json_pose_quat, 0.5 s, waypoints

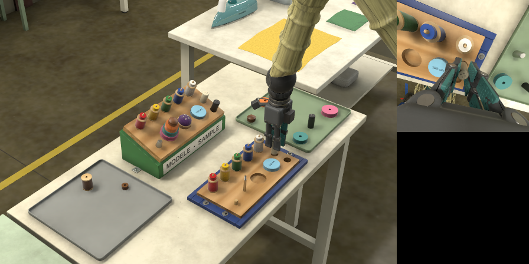R 508 -466 73, 0 0 -100, -49 -87 0, 18. Base. Camera 578 1019 1204, 9 -80 -60, -99 -11 0
{"arm": {"position": [0.508, -0.466, 0.073], "rotation": [0.000, -0.967, 0.255, 0.003], "gripper": 0.018}, "base": [0.000, 0.000, 0.000]}

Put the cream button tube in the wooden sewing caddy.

{"arm": {"position": [0.507, -0.466, 0.061], "rotation": [-0.007, -0.967, 0.255, 0.000], "gripper": 0.000}}
